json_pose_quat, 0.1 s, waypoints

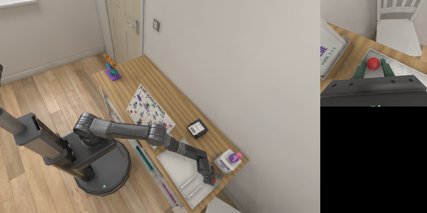R 569 -726 794, 30 -52 -80, -87 -50 0, 44. Base. Camera 73 -548 1928, 42 38 -83, 78 -61 11
{"arm": {"position": [0.569, -0.726, 0.794], "rotation": [0.159, 0.820, -0.476, 0.275], "gripper": 0.044}, "base": [0.000, 0.000, 0.000]}

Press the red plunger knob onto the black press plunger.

{"arm": {"position": [0.569, -0.726, 0.793], "rotation": [0.157, 0.820, -0.477, 0.273], "gripper": 0.024}}
